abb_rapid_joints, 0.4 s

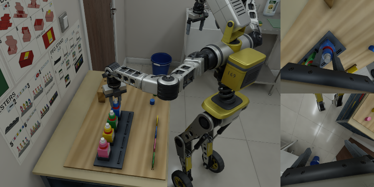R joints 132 32 -109 103 -55 87 -115, 389 -109 295, 0 0 -100, 0 100 0, 110. L joints 75 114 -82 99 95 -83 155, 221 596 122, 0 0 -100, -17 -99 0, 31. Torso joints 441. Base. Camera -541 986 899, 62 -45 -64, -57 -82 2
T_ROB_R: MoveAbsJ [131.9,31.7,-109.2,103.3,-55.0,87.4,-115.4], vmax, fine, tool0;
T_ROB_R: g_MoveTo 110.0;
T_ROB_L: MoveAbsJ [74.7,114.3,-82.2,98.9,95.4,-83.0,154.9], vmax, fine, tool0;
T_ROB_L: g_MoveTo 31.0;
Set_torso [440.8];
Set_base [0.0,0.0,0.0];

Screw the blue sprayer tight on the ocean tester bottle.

T_ROB_R: MoveAbsJ [131.9,31.7,-109.1,103.2,-55.0,87.5,-115.4], vmax, fine, tool0;
T_ROB_L: MoveAbsJ [75.5,114.2,-82.5,98.9,95.0,-83.5,110.4], vmax, fine, tool0;
T_ROB_L: g_MoveTo 25.0;
Set_base [-0.1,0.0,0.0];
